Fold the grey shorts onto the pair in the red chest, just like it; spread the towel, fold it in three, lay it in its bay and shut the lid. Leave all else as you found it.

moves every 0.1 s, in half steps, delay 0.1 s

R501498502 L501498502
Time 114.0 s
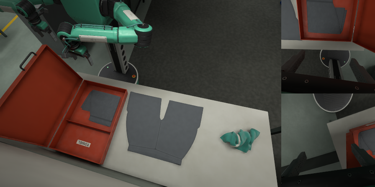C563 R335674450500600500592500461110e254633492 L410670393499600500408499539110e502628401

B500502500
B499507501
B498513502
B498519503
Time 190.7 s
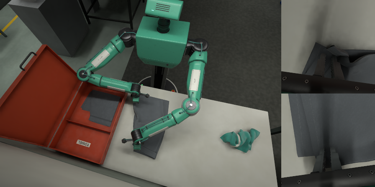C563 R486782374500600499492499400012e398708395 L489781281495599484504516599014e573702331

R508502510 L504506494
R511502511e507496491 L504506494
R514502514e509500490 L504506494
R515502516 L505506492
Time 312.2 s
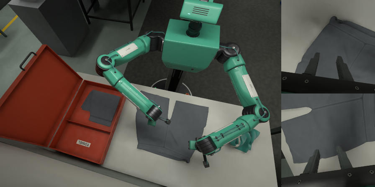C563 R518735321503599513475514404041e450655374 L581740277503600508401502512041e660698318

R522488530 L502486516499534503500
R521488531498500501500 L502486516501536502500
R521488531498500501503 L501484514501536502503
R522488530498500501500 L501486514499536503500
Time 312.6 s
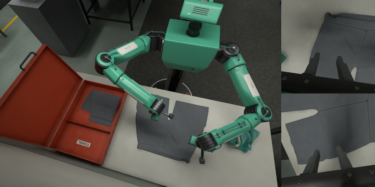C563 R523733328503599511475511404041e450651376 L582737281503600507409500542044e662696318

R522488528498500501500 L502486516499536503500
R522488528496500501500 L504486516500534500500
R522488530 L504484516500534500500
R522490530498500501500 L502486516499536503500
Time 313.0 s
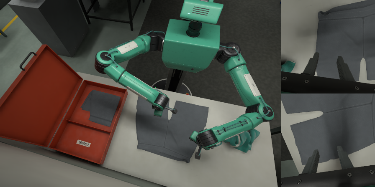C563 R528730334502600508475509404044e451649376 L582734284504600506424499565044e664695318

R522490528498500501500e508486499 L502486516499536503500
R522490528497500499500e508486499 L501486514499536503500e504488499
R522490530497500499500 L502486516501536502500
R522490530496500501500 L502488516501534502500
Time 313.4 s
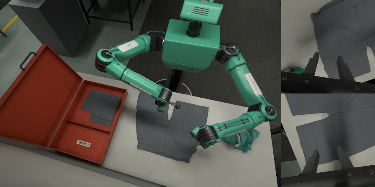C563 R533729340502600506475507403044e452646376 L582732287503600504445498583044e666693319

R522492528496500501503 L502488516499534503503
R522492528 L504488516498536501500
R522492528498500501500 L501488514498536501500
R522494528498500501500 L500488515501534502500
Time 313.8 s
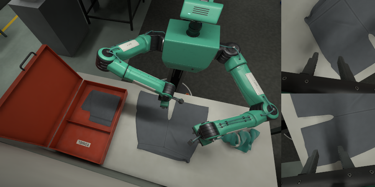C563 R537727345501600505475505403047e454644376 L583730290503600503466499594047e667692319

R522494528498500501500 L502488516501534502500
R522494528496500501500 L502490516499536503500
R524494527 L502490516499536503500
R524496527497500499500e517488493 L502490516499536503500
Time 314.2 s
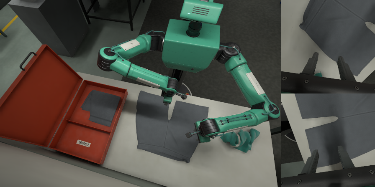C563 R542726351500600502475502403047e457641374 L583728293502600501493499600047e669692319

R521496526497500499503 L502490516498534501503
R518496525498500501500 L501492514500530500500
R514498520498500501500 L501494513501524502500
R510500515 L499496509501518502500
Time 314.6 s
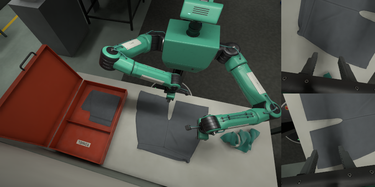C563 R546726356500600501475501403050e461638373 L584726295501600501517499598050e670691320

R508498510 L500496506500514500500
R505498507
hold
hold
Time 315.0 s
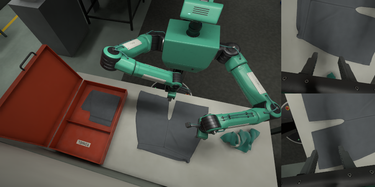C563 R548726358500600500475500403050e462638372 L584726296500600501525499597050e671691320

hold
hold
hold
R498500501
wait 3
B500504500
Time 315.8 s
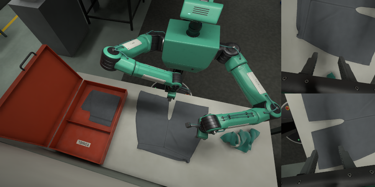C563 R548726357500600500475500403050e462638372 L584726296500600501525499597050e671691320

B500516500
B500531500
L511500500 B500543500
B500551500
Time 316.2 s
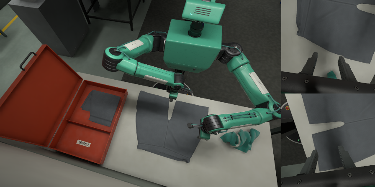C563 R555726355501600500475500403050e474638369 L591726294501600501525499597050e683691317

B500552500
B500545500
B500533501
B500518501
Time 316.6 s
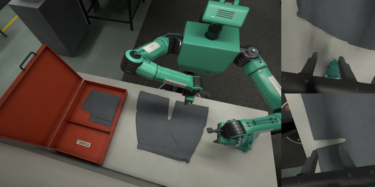C563 R576726350500600500475500403050e490638365 L612726289500600501525499597050e698691313

hold
hold
hold
hold
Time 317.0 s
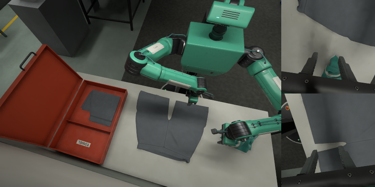C563 R579726349500600500475500403050e494638364 L615726288501600501525499597050e702691312

L504500500
R511504502501500502500 L494504500501502502500
R520510503502500506500 L482512498502504506500
R534518500501500508500 L474520495504504509500
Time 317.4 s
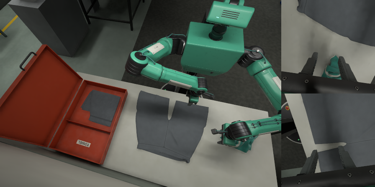C563 R581726349500600501475500403050e495638363 L615726288500600501526499597050e703691312

R549524498502500510500 L470526495503506512500
R562530499503500514500 L463534493503508514500
R568534499505500517500 L458540491506510515500
R568538499503500518500e615514453 L456542491507510517500
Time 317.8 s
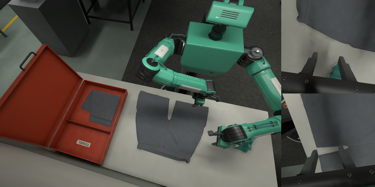C563 R593733349489599503475501403050e518640350 L607734286490599505531499595050e699698312

R564538499503500518500e612516463 L458542491505510519500
R558536501505500517500 L462540491505510519500
R554536500504500516500 L467538492505510517500
R545538500502500516500 L470538490505510517500
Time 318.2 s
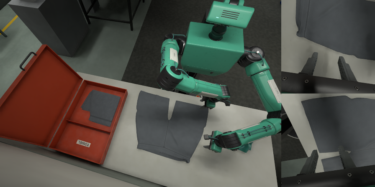C563 R606740348477597507475501403050e536643344 L599742283479597510538499593050e696704312

R539538500502500516500 L474540489505508517500
R537538501503500514500 L479538489506508515500
R534538500503500512500e551554487 L482536492508510514500
R532540498502500510500e537568485 L482536492508510514500
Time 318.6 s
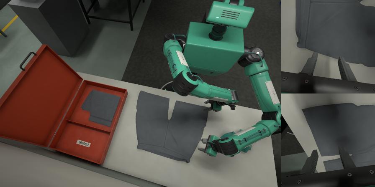C563 R616750348464593510474500403050e557654340 L593752280467593517545500589050e693712314

R530540499501500508500e534576487 L483536489507510512500
R528540500502498510500e531578490 L486536491507510512500
R527540502502498510500e530576495 L486536492508510514500
R522540502502500510500e527574498 L489536494508510514500
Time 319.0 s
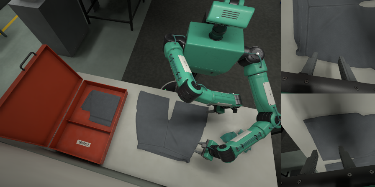C563 R623760347457589511475500403050e565670338 L590761277459588526552499585050e690718315

R518538502502500510500e529564502 L491532493507508512500
R513534501501500508500e519564503 L492528495506508510500e486518503
R509528501500500506500e505570502 L493522498506506509500e482514503
R503520503501500504500e500558504 L495514498503504507500e482510503
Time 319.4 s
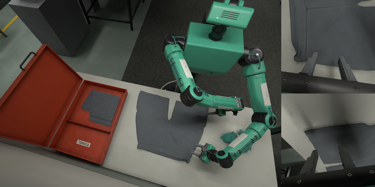C563 R627768347451586513474500403050e569685339 L589768275453582533558500582050e686722316

R501516504501500504500e500544504 L496512500502504506500
R501508502 L498504501
hold
L501498502
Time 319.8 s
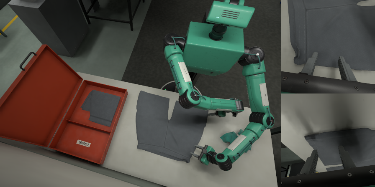C563 R627771347448584514474501403050e569691339 L588770275451580536560501580050e685723317

hold
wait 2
L496498501
hold
hold
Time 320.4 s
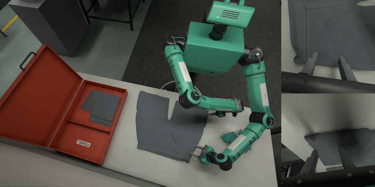C563 R627771347448585514474500403050e569691339 L588770275451580536560501580050e685723317

hold
R499502503 L499500503
R499506503 L499504503
R499510503 L499510503
R499514503e501518502 L499514503
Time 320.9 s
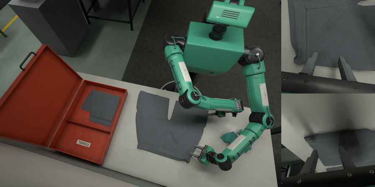C563 R627772347449585514474500403050e569691339 L588771275451580536560501580050e685723317

R499520503e499522503 L499518503
R499522503497500499500e497524503 L498522505
R499522503e501522504 L498524505
R499522503e500524504 L499524503501500497500
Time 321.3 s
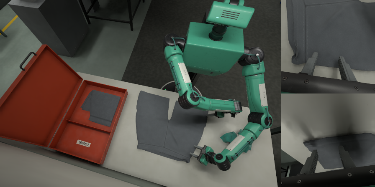C563 R627777347449585513474500403050e569696340 L588776275451580536560500580050e684726318

R499520503e501520504 L499520503
R498516501e497518503 L499514503
R501512502 L499510503
R501508502 L499506503
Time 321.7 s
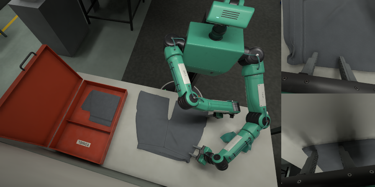C563 R627781347449585513474500403050e569700341 L588780275452580536560499580050e682727318

R499506503499498498500
hold
hold
R498504501500500500490 L499502503500500500490
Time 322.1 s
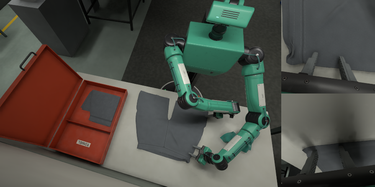C563 R627781347449585513475500403050e569700341 L588781275452580536560500580050e682727318

hold
hold
hold
R499504503497500499490 L501500502500500500490
